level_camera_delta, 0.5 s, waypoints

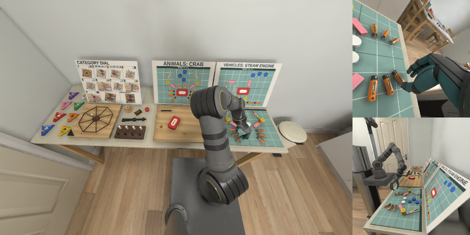R 378 635 307, 0 100 0, 69 0 -72, 23, tips 13 22 104, 18 57 105, 3 58 106. Base. Camera 701, 0 83 56, 100 0 0

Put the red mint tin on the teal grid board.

R303480555500481500501t500500500i500501500m500500500 B500500500
